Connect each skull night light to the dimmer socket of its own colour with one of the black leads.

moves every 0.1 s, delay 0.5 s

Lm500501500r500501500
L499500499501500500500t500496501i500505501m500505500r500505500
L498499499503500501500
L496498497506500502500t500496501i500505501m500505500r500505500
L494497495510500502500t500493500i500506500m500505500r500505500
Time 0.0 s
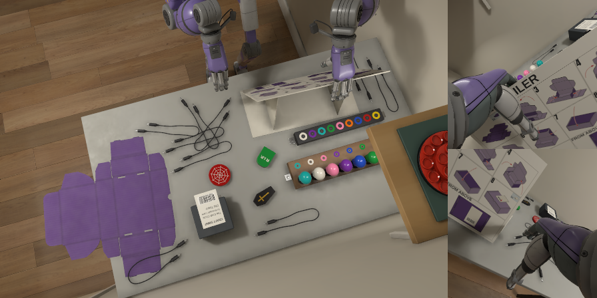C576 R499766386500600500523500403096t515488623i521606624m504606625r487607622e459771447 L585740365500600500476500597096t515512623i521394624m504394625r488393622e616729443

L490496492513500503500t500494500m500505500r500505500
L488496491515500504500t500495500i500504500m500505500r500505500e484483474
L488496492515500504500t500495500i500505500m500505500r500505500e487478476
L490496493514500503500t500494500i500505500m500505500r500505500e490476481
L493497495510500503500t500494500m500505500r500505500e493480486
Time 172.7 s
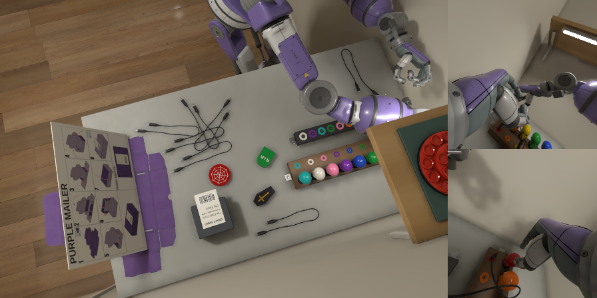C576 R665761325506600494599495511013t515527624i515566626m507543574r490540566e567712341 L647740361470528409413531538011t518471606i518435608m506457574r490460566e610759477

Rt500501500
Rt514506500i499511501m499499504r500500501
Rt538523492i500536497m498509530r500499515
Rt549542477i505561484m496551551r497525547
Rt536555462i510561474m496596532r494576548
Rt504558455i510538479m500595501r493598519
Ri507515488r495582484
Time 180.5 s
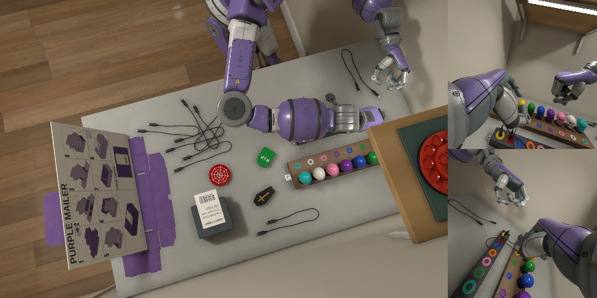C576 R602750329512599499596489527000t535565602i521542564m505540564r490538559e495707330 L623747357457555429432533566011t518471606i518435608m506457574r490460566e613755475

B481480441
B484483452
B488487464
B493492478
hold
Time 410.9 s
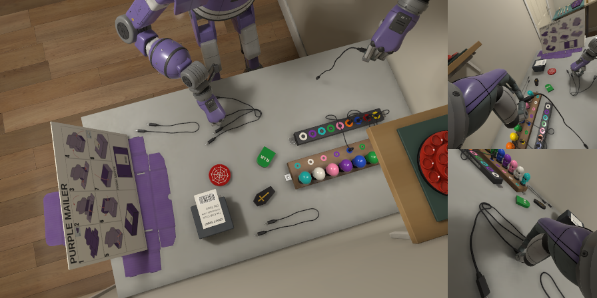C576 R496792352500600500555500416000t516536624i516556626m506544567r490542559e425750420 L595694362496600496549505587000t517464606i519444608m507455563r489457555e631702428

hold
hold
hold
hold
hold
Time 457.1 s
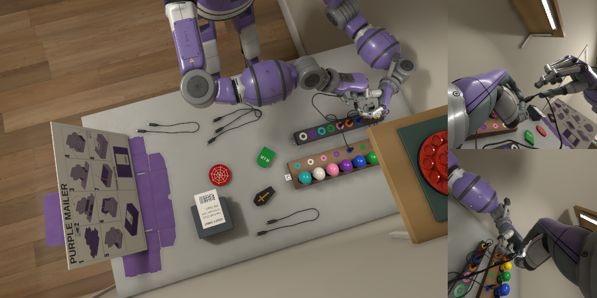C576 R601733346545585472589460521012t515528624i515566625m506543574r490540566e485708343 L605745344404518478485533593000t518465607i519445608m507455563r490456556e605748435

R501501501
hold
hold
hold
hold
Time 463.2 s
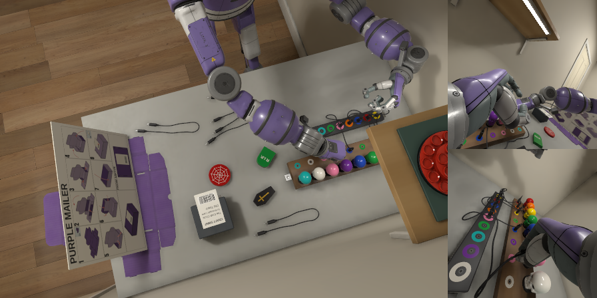C576 R592778314507599492600493499000t515536624i516556625m506545563r490543556e502715351 L610738346408529473485538591010t518471606i518435608m507457574r490459566e608746439

hold
R501502500502500498500
R501504499504500496500
R501506499504500497500
R500507499
R500508500
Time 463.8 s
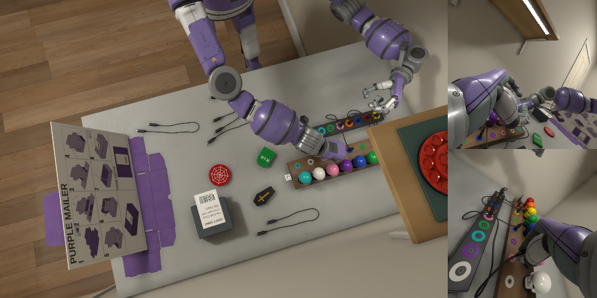C576 R592778314506599492600494499000t515536624i516556625m506545563r490543556e502714351 L610738346408529473486538591010t518471606i518435608m507457574r490459566e608746439

R500508501
R500505501
hold
hold
hold
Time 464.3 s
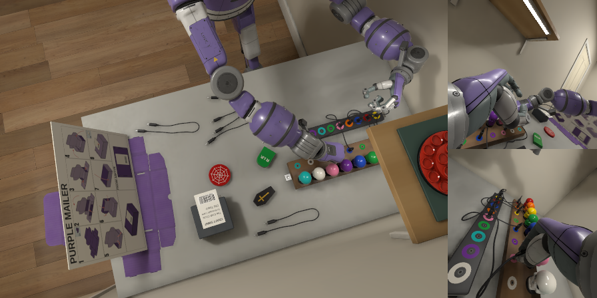C576 R592781314510599496599490499000t515536624i516556625m506545563r490543556e504717353 L610738346408529473486538591010t518471606i518435608m507457574r490459566e608746439

hold
hold
R499505499t502521492i504478490
R499507499t502522491i504477489
R499508499500500500500
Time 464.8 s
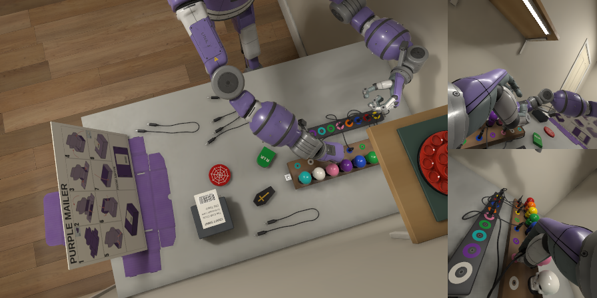C576 R592782314510599496599490499000t515537624i516556625m506545563r490543556e505717353 L610738347408529473486538591010t518471606i518435608m507457574r490459566e608746439

R499506499i503476489
hold
R499506500
hold
hold
R500502500500500500500i503476489
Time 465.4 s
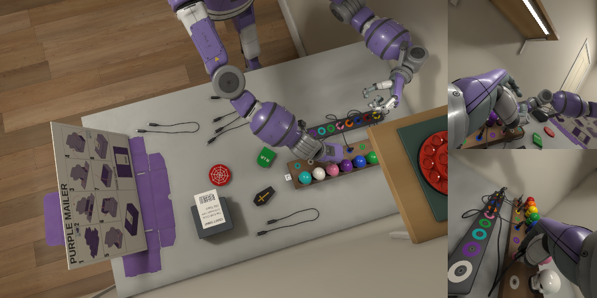C576 R592783313511599496599489499000t515537623i518556625m506545563r490543556e505718354 L610738347408529473486538591010t518471606i518435608m507457574r490459566e608746439

R500499500t502514495i501483493m500500502r500499502
R501499500t501501499i499498498m500499505r500498506
Rt501491501i499508500m500497508r500499507
R500499500t501490501i499510500m500499509r500500507
R500498500t501490501i499510500r500499505
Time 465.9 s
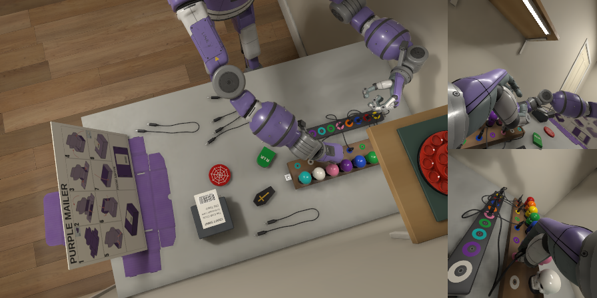C576 R592783314511599496599489499000t514538623i517557626m506545563r490543556e505718354 L610738347408529473486538591010t518471606i518435608m507457574r490459566e608746439

R500496500t500496500i500505500m500501504
R500493500i500501500
R500487499t500501500
R500480499500501500500
R500477497501505499500e489486489
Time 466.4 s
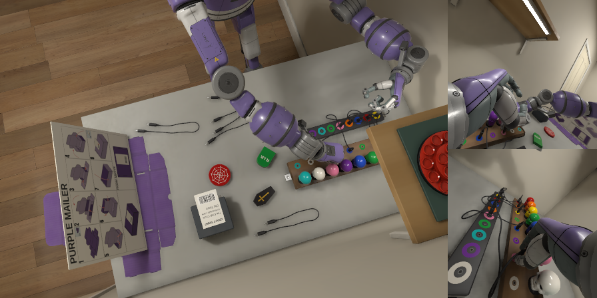C576 R592782314511599496599489499012t515528624i515565625m506543573r490541565e505718353 L610738346408529473486538591010t518471606i518435608m507457574r490459566e608746439

R499476494502508499500e489485489
R499479491503511499500e492487491
R500483490504513499500
R500487488504514499500
R500489488503515499500
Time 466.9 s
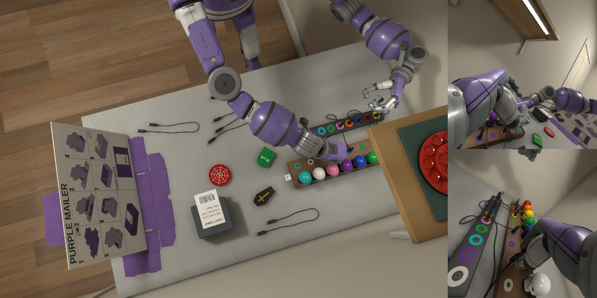C576 R593774313511599496599489496013t515527624i515567625m507544574r490540566e501714350 L610738346408529473486538591010t518471606i518435608m507457574r490459566e608746439

R500490487503515499500
R500490488503514499500
R500490490503512499500
R500491492502511499500
R500494495502508499500
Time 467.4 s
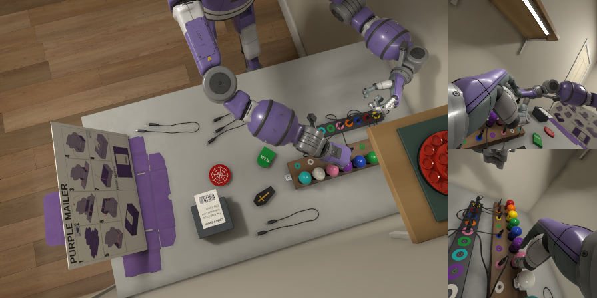C576 R592765307512599499595488472013t515527624i515567625m507544574r490540566e498708347 L610738346408529473486538591010t518471606i518435608m507457574r490459566e608746439

R500496497501504499500
hold
R500499499
hold
hold
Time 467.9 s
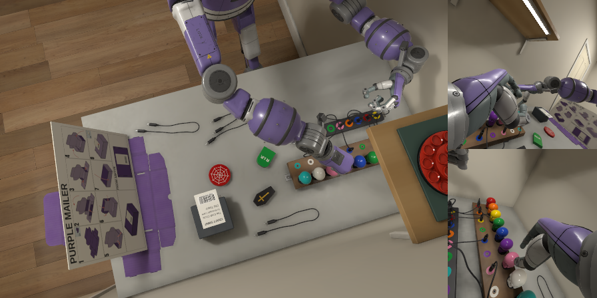C576 R592760303514599501587488452013t515527624i515567625m507544574r490540566e498704346 L610738346408529473486538591010t518471606i518435608m507457574r490459566e609746439

hold
Rt514506500i500508501m500499504r500500501
Rt538523492i500535498m498509530r500499516
Rt549542477i504560485m496551551r497525547
Rt537555462i510562474m494595532r493576548
Rt504558455i509542475m500595501r493598519
Rt490538470i508518485r495581484
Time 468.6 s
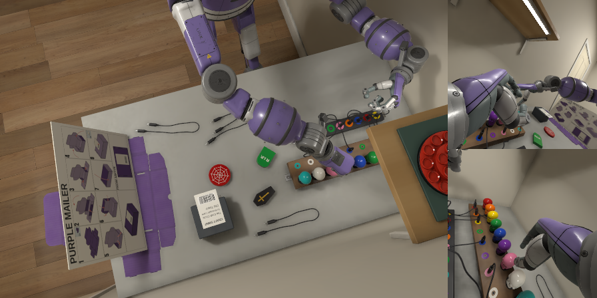C576 R592760302515599501586488451013t518528625i515568625m507543575r490540566e498704346 L610738346408529473486538591010t518471606i518435608m507457574r490459566e609746439

Rt490517487i503503497m503519487r499529485
Rt496501501i501483512m501499500r500506494
Rt500489512i497433517m500451519r501479513
Rt493478520i495406485m501404497r505427511
Rt481469522i495424454m501405458r507402474
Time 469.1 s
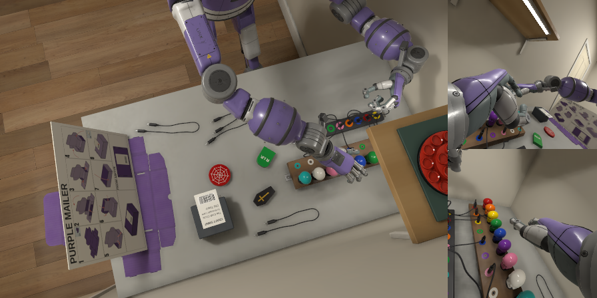C576 R592760302515599501586488451029t563599577i525641600m503644611r483632609e498704346 L610738346408529473486538591010t518471606i518435608m507457574r490459566e609746439

Rt478476515i498467449m500443442r506426442
Rt483484507i499495472r503471445
Rt493496500
Rt498496500i500500497m500500493r500501493
R500500501500501500500
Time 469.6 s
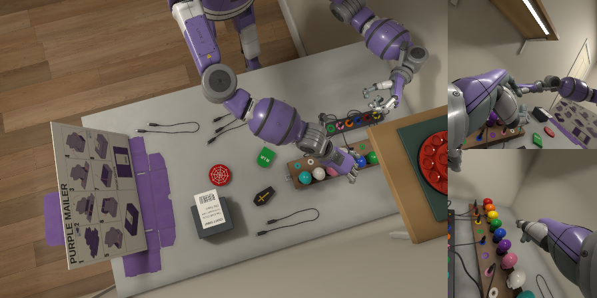C576 R592760302515599501586488451000t552582595i521546592m505554608r487566615e498704346 L610738346408529473486538591010t518471606i518435608m507457574r490459566e608746439

R500503502500502500500t499497501
R499507504501503500500
R499513510502506500500
R499516515503510500500e494501498
R498520521503513500500e494503499
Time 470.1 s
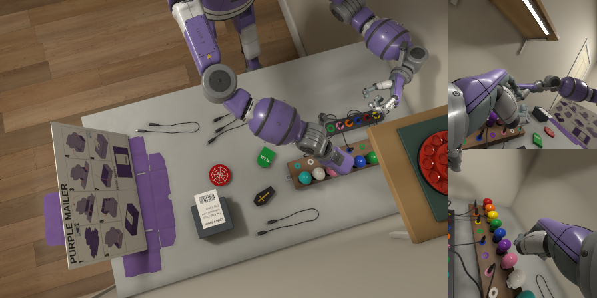C576 R592760302515599501586488450000t536566601i521542564m505540565r490538559e498704345 L610738346408529473486538591010t518471606i518435608m507457574r490459566e608746439

R498523524503515499500e495509501
R498529522504515499500e498517505
R498536518504513499500e502522507
R500535512502509499500
R501530506501504500500
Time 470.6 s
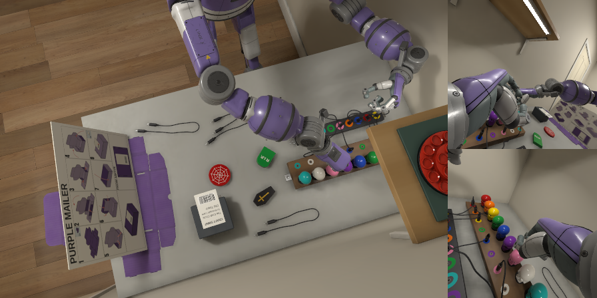C576 R592767308515599502578490438000t535565602i521542564m505540564r490538559e496706345 L610738346408529473486538591010t518471606i518435608m507457574r490459566e609746439

R500523502
R499516500m501501500
R500512500500500500500
R501511501
R500511501
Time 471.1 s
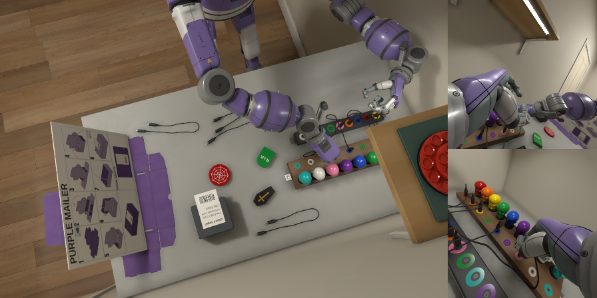C576 R591783317517598504565492424000t535565602i521542564m505540564r490538559e497715349 L610738346408529473486538591010t518471606i518435608m507457574r490459566e608746439

R499513502
R498515501
R498516500
R497518501m499501502
R497520501
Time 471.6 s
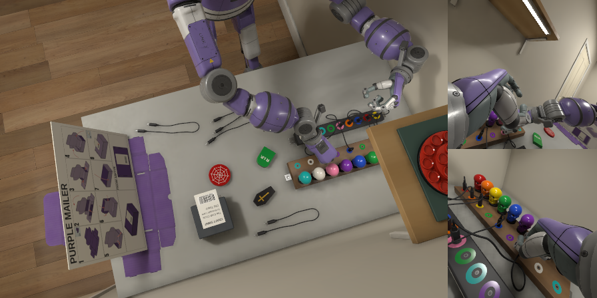C576 R592787316518598503564491424000t535565602i521542564m506540563r490538559e498718350 L610738347408529473486538591010t518471606i518435608m507457574r490459566e608746439

R497520501
Rm499500503
hold
Rm499500504
R499513502
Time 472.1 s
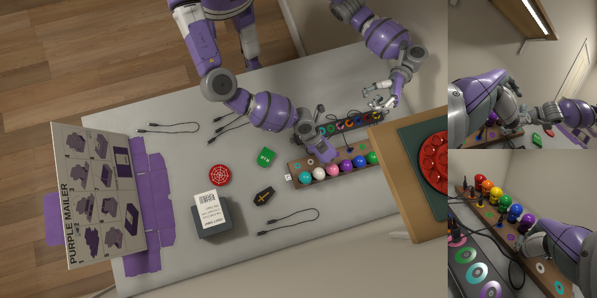C576 R591789316519598502564490424000t535565602i520542563m506540562r490538559e498719351 L610738347408529473486539591010t518471606i518435608m507457574r490459566e608746439

R499502501502500502500m500501504
R500488501501500501500m500501504e496490494
R503472503500499500500e495483491
R506460508499498500500e496478490
R511462520498495502500m500501500
R517471531497491504500m500500498
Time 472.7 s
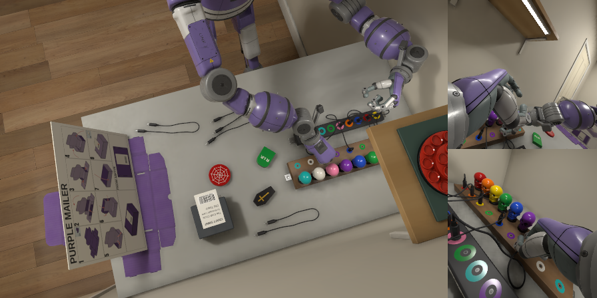C576 R591789316519598502564489424000t535565602i520542563m505540563r490538559e497720351 L610738347408529473486538591010t518471606i518435608m507457574r490459566e608746439

R522483539497489505500m500500497
R522496542497490506500
R522508543496490505500e526500512
R520518539496490504500e525506515
R515528529497492503500e518520518
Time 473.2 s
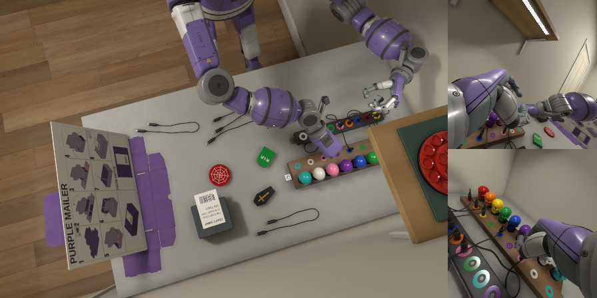C576 R595774322517599500568489428000t535565602i521542564m505541566r490538559e497711347 L610738346408529473486539591010t518471606i518435608m507457574r490459566e609746439

R509533516498495502500e510530519
R504529508e504527515
R501518502500499500500e501517510
R500512500e499513507
R499510500m501499501e499511506
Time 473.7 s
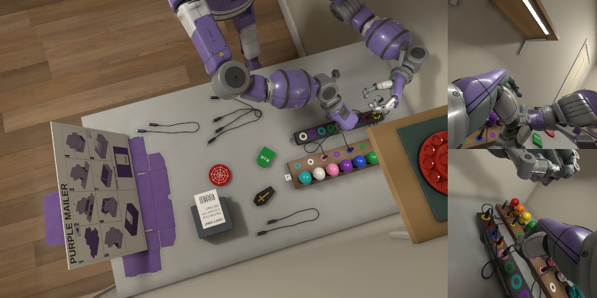C576 R606776343508600496581491442000t535565602i521542564m505541564r490538559e509713354 L610738346408529473486538591010t518471606i518435608m507457574r490459566e608746439

R499510500t499501500e499510505
R499510500e500509505
R499511500
R498513501
R498515501m499500501
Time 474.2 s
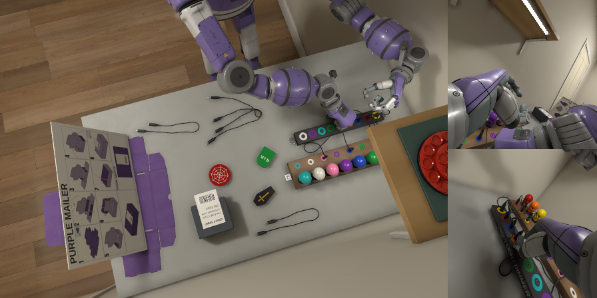C576 R607787346507600495583491445000t535565602i521542563m505541563r490538559e510723359 L610738346408529473486539591010t518471606i518435608m507457574r490459566e608746439

R498517501
hold
R499513503
hold
Rm499500501
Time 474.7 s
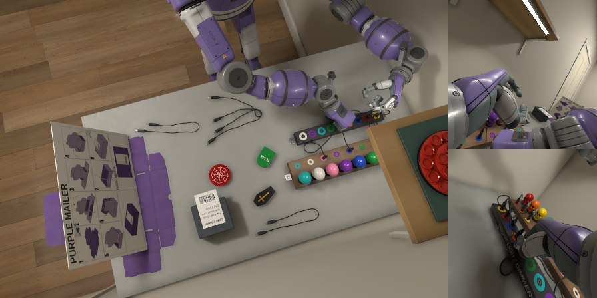C576 R607788345508599494583490445000t534565602i521542563m506540564r490538559e509725360 L610738347408529473486538591010t518471606i518435608m507457574r490459566e608746439

R499510503
R499499502501500502500
R500484500500500501500m499500501 L502499499
R498464498501500500500 L501496499
R493448496503499499500e487475479 L500493499501499499500
R481446492506498500500e477472473 L500491498
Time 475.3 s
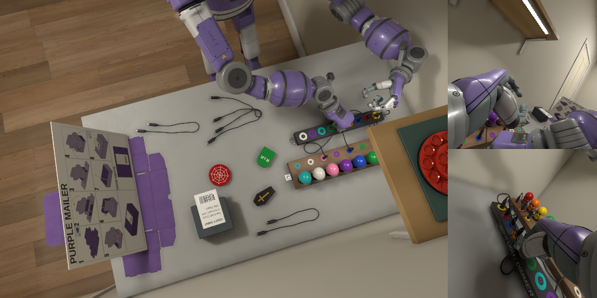C576 R607789345509599494583489445000t534565602i520542563m506540564r490538559e509726361 L610738347408529473486538591010t518471606i518435608m507457574r490459566e608746439

R471447488510498500500m501500499e468473472 L502489497502499499500
R462450485512497500500e459475473 L502488497502499499500
R458453484513496500500 L502486498502499499500
R461460485513496500500 L501490498502499499500
R468464487511497500500 L501491498501499499500
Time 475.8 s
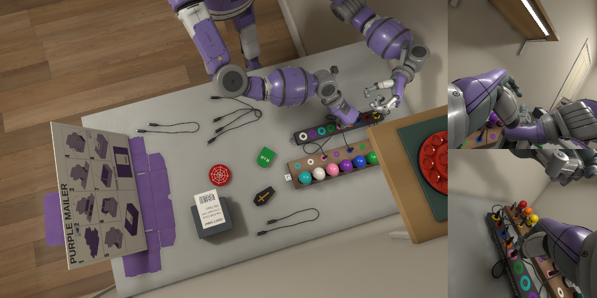C576 R603771344509600498584491446000t534565602i521542564m505540565r490538559e503717352 L611736346409530473485538591010t518471606i518435608m507457574r490459566e609745439

R477472490509498500500 L502493498
R487483495506498500500 L501496499500499500500
R494492498
hold
hold
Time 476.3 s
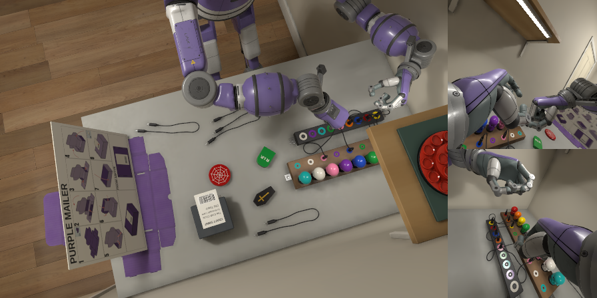C576 R584747337510598519586501450000t534565602i521542564m506540564r490538559e483707342 L611729345410533472484535592010t518471606i518435608m507457574r490459566e612743438

hold
Lt500501502i500499502
Lt500507509i498491510
Lt501521517i497476516
Lt500533515i498468513
Lt498533508i500474506
Li501485500
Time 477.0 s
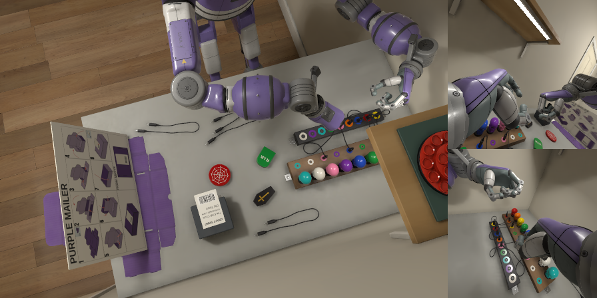C576 R580742336509597524587504452000t534565602i521542564m506540564r490538559e480705341 L612728344410533471483535592011t518471606i518435609m507457574r490459566e612743438

Lt497509498i500493498
hold
hold
hold
Lt500501500
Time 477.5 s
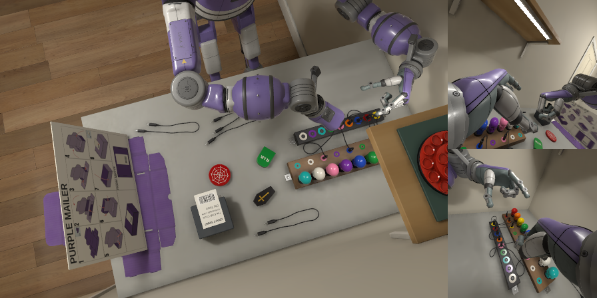C576 R580743336509597524587504451000t534565602i521542564m506540564r490538559e480705341 L612728344410533471483535592067t517510624i515398625m507457574r490459566e612743438

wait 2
Rt500500501i500499502
Rt499490509i500494520m500500501
Rt495467521i500507548m500501504r500500502
Rt491442522i498542559m500502507r500501504
Rt486439512i497567542m501501506r500501505
Rt486454501i495555514m500503507r500501504
Rt488475496i496530497r500502504
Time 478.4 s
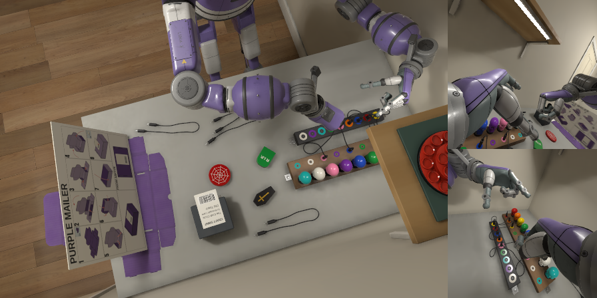C576 R580743336509597524587504451000t535563605i520539568m506540564r490538559e480705341 L612728344410533471483535592070t515513623i515399625m507457574r490459566e612743438

Rt493490497m500502503
hold
hold
hold
hold
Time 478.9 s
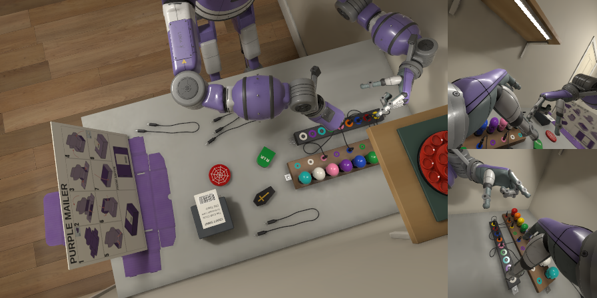C576 R580743336509597524587504451066t518492624i516602625m506543574r490539565e480705341 L612728344410533471483535592070t515513623i515399625m507457574r490459566e612743438

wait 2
B500500498
B500501492
B501503481
B501504470
B501505459
B502507449
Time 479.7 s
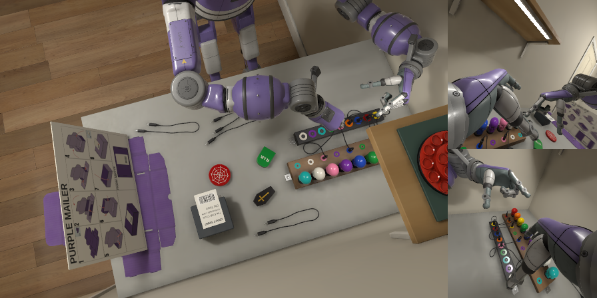C576 R580743336509597524587504451072t515488623i515606624m506544574r490540566e480705341 L611728344410533472484535592070t515513623i515399625m507457574r490459566e612743438

B502508440
B502509433
B503510427
B503510424
B503510422
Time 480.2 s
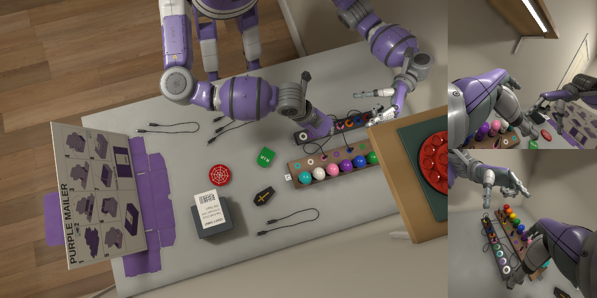C576 R568743329512597523581504441072t515488623i515606624m506544574r490540566e469705346 L600728333407533483495535594070t515513623i515399625m507457574r490459566e612743426

L500500500500500499500 B503511421
B503511422
B503510424
B503509428
B502509433
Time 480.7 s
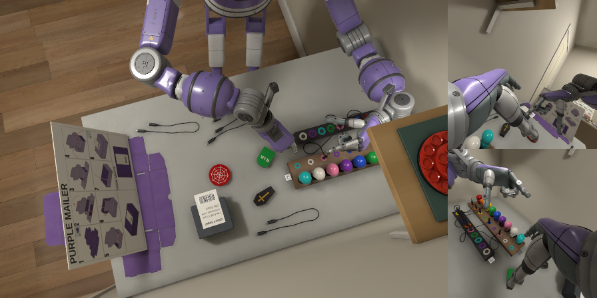C576 R539743318518597519562504421072t515488623i515606624m506544574r490540566e448705361 L571729313406533509521535591070t515513623i515399625m507457574r490459566e608743399

B502508441
B502507449
R500500500 B502505459
B501504471
B500503481
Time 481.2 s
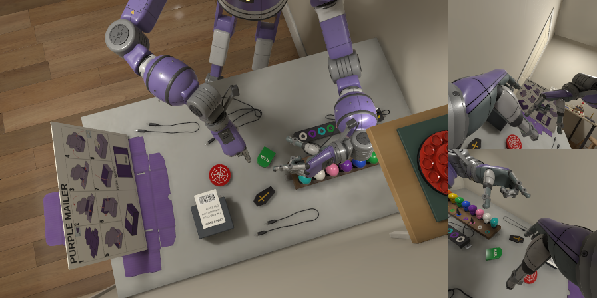C576 R508743315523596513538504408072t515488623i515606624m506544574r490540566e433705382 L538729302412533534545535582070t515513623i515399625m507457574r490459566e597743375

hold
hold
hold
hold
hold
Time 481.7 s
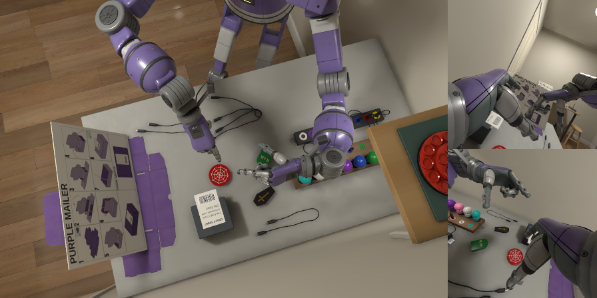C576 R493743317524596510525504403072t515488623i515606624m506544574r490540566e427705393 L520729300418533546556535575070t515513623i515398625m507457574r490459566e589743364

hold
hold
hold
hold
hold
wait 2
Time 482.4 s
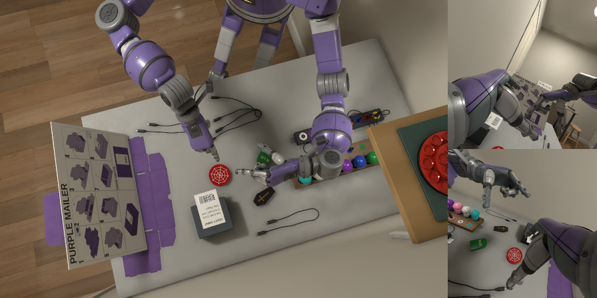C576 R493743317524597510525504403072t515488623i515606624m506544574r490540566e427705394 L520728300418533546556535575070t515513623i515398625m507457574r490459566e589743364

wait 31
R495503502t500509501i500495501 L499501501498500499500t500489502i500505501
R488508504500501501500t500515502i500490502 L498503503496501498500t500484502i500511501
R477514507499503503500t500515499i500489501 L496505505493502497500t500484501i500511500
R467519510499504504500t500512494i500487497 L495507507489503496500t500488500i500506499
R458523514499504504500t500511487i500488491 L493509509487503496500t500489500i500506499
R451526516499504505500t501511484i500487484 L492509510486503495500t500487500i500511500
R448528517498504505500t501509488i501489486e476505533 L492510510485503495500t500487500i500511500
R447527517498504505500t501511493i501490491 L493510510485504495500t500490500i500511500
R447527517499504505500t501510498i501490497 L493510511485504495500t500491500i500512500
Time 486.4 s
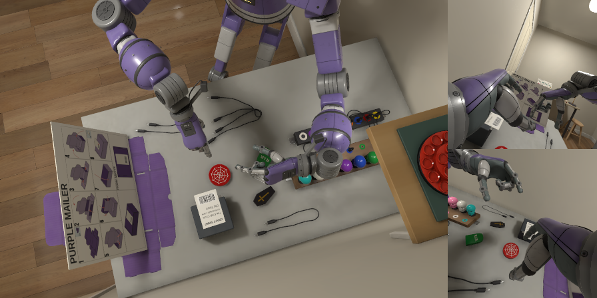C576 R483748320521597508521504402048t515505623i515592625m506544574r490540566e422707399 L519731302420542544560540570047t515495624i515410626m507457574r490459566e589743364

R449527517499504505500t501511499i501490499 L492510511486503494500t500492500i500512500
R447528516499505505500i501495500 L492512512485503494500t500498499i500505499
R448528516499505505500t500503500i500498500 L492512512484504494500t500500499i500503500
R449530516499505506500t499495499i500498499m500500499r500500499e491501525 L491512513483505494500t500501500i500502500
R452532515498504506500t500495500i500498500m500499500r500500499e493501522 L490513513482505493500t501493499i501508499m500500499r500500499
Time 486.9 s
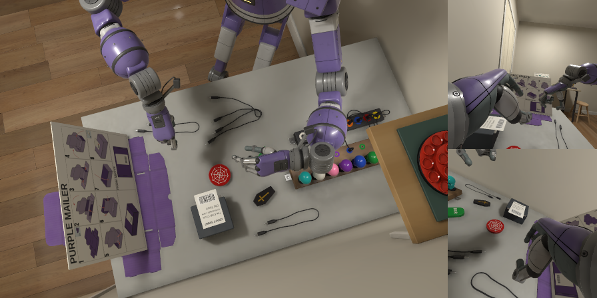C576 R456762329513599504513502401022t517522607i517573608m506544574r490540566e410710417 L515737307427559535567551553022t515479625i515426626m507457574r490459566e589745366

R461533512498504505500t500501500i500498500m500499500r500499500 L490513513482504493500t500500501i500502500m499500500r500500501
R472532509499503503500t501503501m500500501r500500501 L491512513483504494500t500499500i500502500
R485525505500502502500t501504500 L494509510487503496500t500495499i500505499m500500499r500500499
R494517502t500502499i500496499m500501499r500500499 L496506506492502497500t500499500i500498500m500499500r500501500
R499509500t500501500i500499500m500501500r500500499
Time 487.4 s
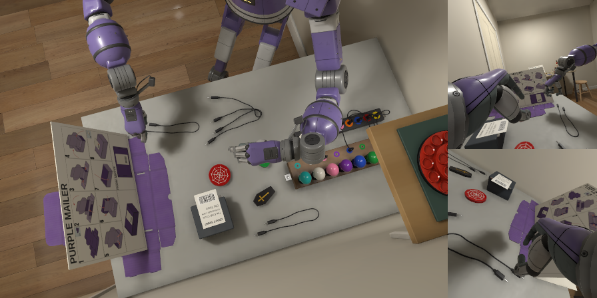C576 R429778337503600501505501400015t517525606i517566607m506544574r490540566e405712431 L511744313437575519577556531014t515475624i515434625m507457574r490459566e590747370

R500503500t500502499i500498499m500500499 Lr500500501
Rt500500501i500501500m500500501r500500501 L500500500
hold
Ri500501501 Li499500500
hold
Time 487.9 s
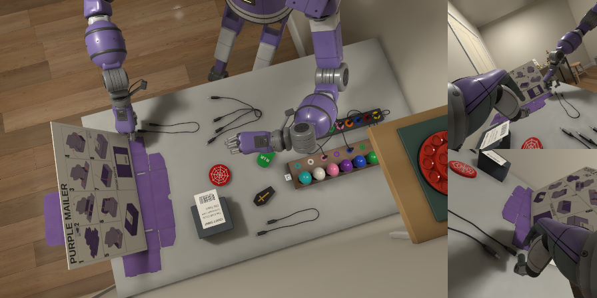C576 R420790340500600500502500400010t517529606i518564607m506544574r490540566e406716433 L508748317444582506582555516011t515471624i516436625m506456574r490460566e591749373

hold
hold
hold
R500499499
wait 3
R501502500
R502505500
R503509500
